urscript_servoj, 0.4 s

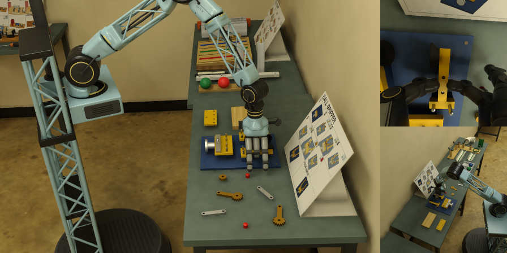R joints 12 53 -25 101 35 33 54, 642 -347 36, 0 -3 -100, -36 -93 3, 11, tips 0 -20 157, 30 94 176, 0 15 159, -30 94 176. Torso joints 616. Camera -23 -1739 1113, 24 82 -52, 95 -32 -7
servoj([0.2063, 0.9306, -0.4342, 1.7550, 0.6066, 0.5750, 0.9376])
rq_move(236)
set_thumb([0.000, -0.020, 0.157])
set_index([0.030, 0.094, 0.176])
set_middle([0.000, 0.015, 0.159])
set_ring([-0.030, 0.094, 0.176])
set_torso([0.616])

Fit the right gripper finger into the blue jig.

servoj([0.1928, 0.9232, -0.4532, 1.7594, 0.6205, 0.5873, 0.9264])
rq_move(232)
set_thumb([0.000, -0.021, 0.157])
set_middle([0.000, 0.016, 0.159])
set_ring([-0.030, 0.095, 0.176])
set_torso([0.618])
